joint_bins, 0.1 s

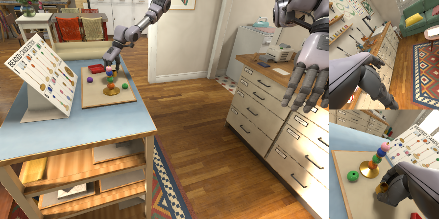R joints -13 15 80 14 -31 5, 369 -390 80, -1 1 -100, 99 -10 -1, 22, tips 15 28 124, 22 67 125, 5 65 125, -12 42 57, -28 40 51. L joints 22 22 85 23 -70 -2, 592 425 332, 0 0 -100, -100 0 0, 96, tips 15 12 123, 26 -105 124, 5 -106 125, -16 -106 122, -40 -102 103. Torso joints 786. Base. Camera 1092 346 542, -72 -38 -58, -51 86 6

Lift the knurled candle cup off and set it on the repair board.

132 126 115 125 139 130 19 128 128 128 128 128 128 128 128 128 128 128 128 128 128 128 128 128 128 128 128 128 255 128 128 128 128 128 128 128 128 128 128 128 128 128 128 128 128 128 128 128
